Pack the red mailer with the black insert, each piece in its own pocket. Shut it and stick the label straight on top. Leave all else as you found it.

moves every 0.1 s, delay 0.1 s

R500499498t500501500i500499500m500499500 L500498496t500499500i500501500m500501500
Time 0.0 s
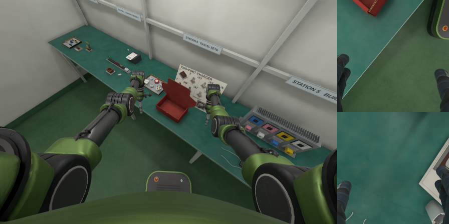C560 R576717367500600500506500600126t500425646i512574647m488574647e566631303 L454706386500600500494500400126t500575645i512426647m488426647e451615324

R503501499503504499500t500509500i500491500m500491500 L494503497503496500500t500491500i500509500m500509500
R508504499507509498500t500512500i500488500m500488500 L486511498507490501500t500488500i500512500m500512500
R514508498512517497500t500511500i500489500m500489500 L475520496511483501500t500489500i500511500m500511500
R519509496515523497500t500508500 L466526494514476501500t500489500i500511500m500511500
R522509490517530497500t500509501i500493501m500493501 L459528486515470501500t500497500i500500499m500500499
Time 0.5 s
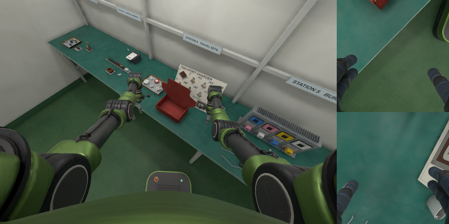C560 R578719367503600507517492598107t500437646i512561647m488561647e567634299 L449710386499600507505507400107t500563646i512438647m488438647e449621319

R524509484518534498500t500502500i500498500m500498500 L454529478516465500500t500490501i500508501m500508501
R524507474516539499500t500508501i500493501m500493501 L452525465515461500500t500497500i500503500m500503500
R523504464514542500500t500522500i500483501m500483501 L453520452513458499500t500497500i500505500m500505500
R519500453511544502500t500503500i500499500m500499500 L457513437509457498500i500499499m500499499
R514497443508545505500t500512499i500490499m500490499 L463509424506456496500t500485500i500511501m500511501
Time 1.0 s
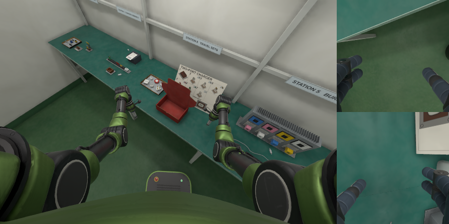C560 R588722359514596524560472575078t500454647i512549648m488549648e568647279 L431720376491597524551525418093t500556646i512445647m488445647e441642296

R506493434504544507500t500487498i500509498m500509498 L473504413503457494500t500499500i500502500m500502500
R499491427500542510500 L482501405499458492500t500490500i500510500m500510500
R491489423497539511500t500488499 L494497400496461491500t500506499i500497499m500497499
R484487421494536513500 L504495398493464490500
R478485422492531513500 L513493401492469489500
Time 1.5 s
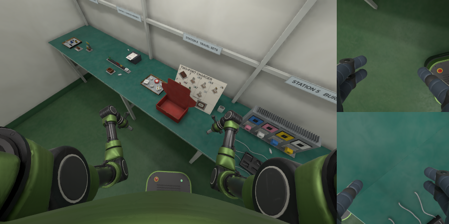C560 R589720334516597519593479529096t500443645i512556647m488556647e563656252 L422722342487598518589519460081t500549646i512451647m488451647e442655262

R475484426490527513500 L520491407490473489500
R474484433490521512500 L523490417490478490500
R475485441490517511500 L524489428490483491500
R480488457492512508500 L519492447492488493500
R488492474 L512495469
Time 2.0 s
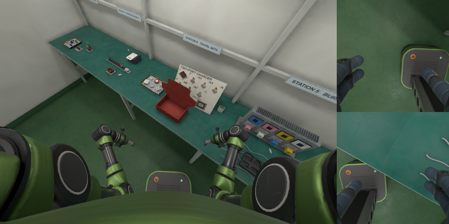C560 R579714307503600503600497498097t500442645i512557646m488557646e553656231 L429718309497600503599503490089t500554645i512448646m488448646e454656235

R494496488
L502499496
hold
hold
hold
